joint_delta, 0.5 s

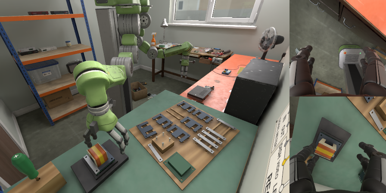R joints 84 30 44 38 124 143 41, 141 -752 979, 0 -2 -100, 100 -2 0, 110, tips 18 -63 147, 18 63 146, -18 62 147, -18 -63 147. L joints 8 -24 64 65 49 -133 130, 450 251 846, 0 0 -100, 0 -100 0, 126, tips 18 74 147, 18 -74 147, -18 -74 147, -18 74 147. Torso joints 727. Base. Camera 349 -1036 1378, -19 82 -54, 98 21 -3

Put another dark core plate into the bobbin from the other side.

R377304691511477529169501t500500500i500500500m500500500r500500500 L500500500500501500500500 B500500500
